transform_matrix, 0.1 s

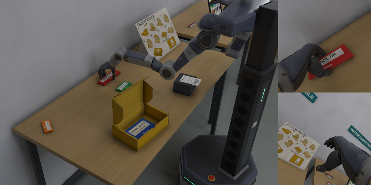R 429 -331 327, 67 22 -71, 68 22 70, 83, tips 15 -2 124, 21 96 126, 4 96 125, -12 97 122, -27 93 108. L 643 428 15, 3 -6 -100, -96 -30 -1, 51, tips 15 -11 124, 21 -77 125, 4 -78 125, -13 -78 121, -28 -74 109. Base. Camera -726 1415 1040, 61 -56 -57, -67 -74 1
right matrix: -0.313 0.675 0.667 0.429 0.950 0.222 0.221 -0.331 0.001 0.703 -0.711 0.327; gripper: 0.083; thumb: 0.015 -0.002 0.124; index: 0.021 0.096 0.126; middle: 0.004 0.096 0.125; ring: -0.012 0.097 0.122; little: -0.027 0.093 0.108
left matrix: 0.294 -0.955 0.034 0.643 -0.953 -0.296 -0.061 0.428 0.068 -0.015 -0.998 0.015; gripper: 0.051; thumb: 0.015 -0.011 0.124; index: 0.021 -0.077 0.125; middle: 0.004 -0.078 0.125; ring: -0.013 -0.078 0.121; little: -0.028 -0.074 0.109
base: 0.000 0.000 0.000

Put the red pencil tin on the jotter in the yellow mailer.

right gripper: 0.084; thumb: 0.015 -0.003 0.124; little: -0.027 0.097 0.106
left matrix: 0.294 -0.955 0.036 0.644 -0.953 -0.296 -0.061 0.428 0.069 -0.017 -0.997 0.028; gripper: 0.036; thumb: 0.015 -0.031 0.122; index: 0.020 -0.067 0.124; middle: 0.004 -0.072 0.124; ring: -0.013 -0.075 0.121
